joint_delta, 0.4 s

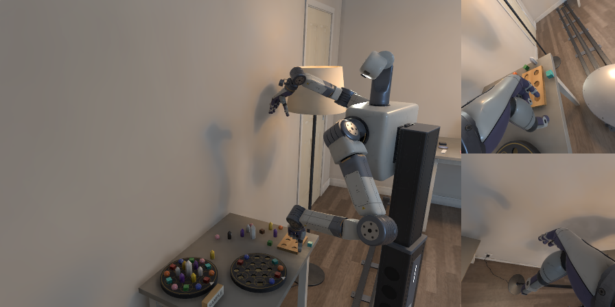R joints 98 23 -70 91 -116 97 -119, 605 -54 572, 0 0 -100, 100 0 0, 96, tips 15 -12 123, 21 106 124, 4 106 125, -13 107 122, -28 104 102. L joints -42 16 8 121 51 -60 -64, 226 227 63, 0 0 -100, -60 80 0, 29, tips 15 -17 124, 15 -77 126, 6 -43 74, -10 -40 66, -22 -39 59. Torso joints 848. Camera -529 1269 886, 72 -62 -30, -66 -75 -2

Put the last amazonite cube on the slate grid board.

R500499500500500500501500 L595466353469395449498501t500499500m500500500r500500500l500500500
